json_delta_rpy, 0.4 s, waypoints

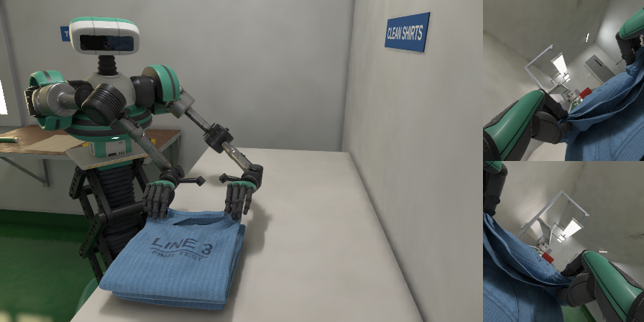R 492 -68 97, 54 -57 -62, 49 -39 78, 4, tips 12 31 125, 21 50 126, 4 52 128, -13 48 122, -28 49 109. L 635 75 105, 45 -65 -62, -29 55 -79, 0, tips 19 -37 124, 22 -52 126, 3 -46 125, -12 -47 122, -28 -49 109. Base. Camera 1367 -512 589, -72 62 -32, 65 76 0

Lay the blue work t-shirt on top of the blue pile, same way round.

{"right": {"position": {"x": -10.4, "y": 10.6, "z": -8.2}, "rotation": {"roll": -0.7, "pitch": -0.5, "yaw": 0.0}, "grip": 0.00, "thumb": {"thumb_x": 4.8, "thumb_y": 21.7, "thumb_z": -6.8}, "index": {"index_x": -1.1, "index_y": -11.8, "index_z": -5.0}, "middle": {"middle_x": 0.9, "middle_y": -8.8, "middle_z": -4.4}, "ring": {"ring_x": 0.4, "ring_y": -1.5, "ring_z": -0.7}, "little": {"little_x": 0.1, "little_y": -0.1, "little_z": 0.0}}, "left": {"position": {"x": -10.4, "y": 10.8, "z": -11.5}, "rotation": {"roll": -1.0, "pitch": -0.8, "yaw": 0.0}, "thumb": {"thumb_x": 1.0, "thumb_y": -34.7, "thumb_z": -17.6}, "index": {"index_x": -4.1, "index_y": 23.8, "index_z": -10.9}, "middle": {"middle_x": 2.8, "middle_y": 9.1, "middle_z": -5.5}, "ring": {"ring_x": 0.0, "ring_y": 0.1, "ring_z": 0.0}, "little": {"little_x": 0.0, "little_y": -0.5, "little_z": 0.0}}, "base": {"forward": -0.1, "left": 0.1, "turn_left": 0.0}}
